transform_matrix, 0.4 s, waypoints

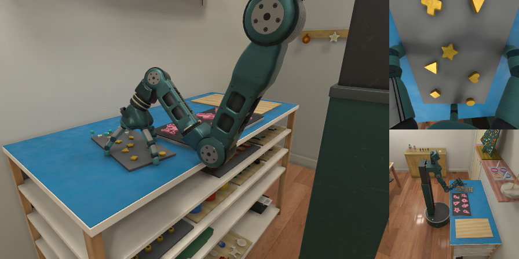R 445 101 783, 0 0 -100, -63 -77 0, 148, tips 0 -100 142, 87 50 142, -86 50 142. Base. Camera -139 509 1115, 61 -71 -34, -76 -65 -1
matrix: 0.773 -0.635 0.004 0.445 -0.635 -0.773 0.002 0.101 0.002 -0.004 -1.000 0.783; gripper: 0.148; thumb: 0.000 -0.100 0.142; index: 0.087 0.050 0.142; middle: -0.086 0.050 0.142
base: 0.000 0.000 0.000

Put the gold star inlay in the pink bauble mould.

matrix: 0.774 -0.633 0.002 0.438 -0.633 -0.774 0.001 0.102 0.001 -0.002 -1.000 0.782; thumb: 0.001 -0.096 0.144; index: 0.081 0.045 0.146; middle: -0.086 0.049 0.143
